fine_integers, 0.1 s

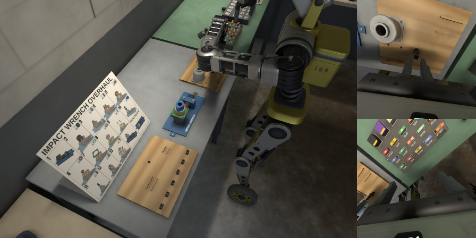R 330 -431 189, 0 0 -100, -50 -87 0, 110. L 384 -103 102, 0 0 -100, 0 -100 0, 20. Base. Camera 131 927 911, 25 -56 -79, -91 -41 0
32950,-43094,18906,-30317,8132,-40,11000,38418,-10254,10163,31383,26,-29,2008,0,0,0

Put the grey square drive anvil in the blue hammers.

32935,-43093,18933,-30318,8134,-40,11000,38418,-10254,8963,31383,163,-29,2008,-16,1,1
